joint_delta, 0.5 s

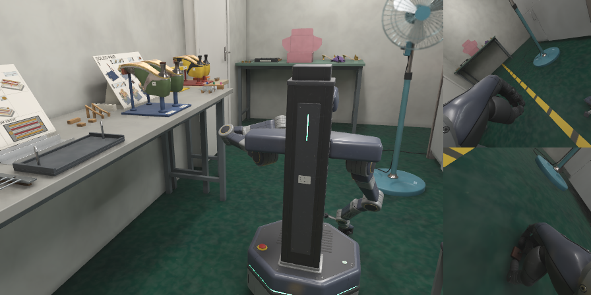R joints 22 35 -99 33 -5 -30 99, 521 -188 -4, 0 1 -100, 96 -28 0, 21, tips 17 22 107, 17 72 107, 6 44 74, -10 40 66, -21 39 60. L joints 50 97 -55 134 68 -89 67, 395 96 609, 29 -10 -95, -91 27 -31, 0, tips 15 -41 123, 24 -50 125, 6 -49 125, -10 -41 60, -22 -40 55. Torso joints 40. Base. Camera -1382 -100 1203, 89 32 -32, 33 -94 -3

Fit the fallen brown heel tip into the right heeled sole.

R493499503492500504503492t501505500i501494501m500499500r500500500l500500499 L500500500499500500500500t500497499i499502500m500501499r500500500l500500500 B500500500
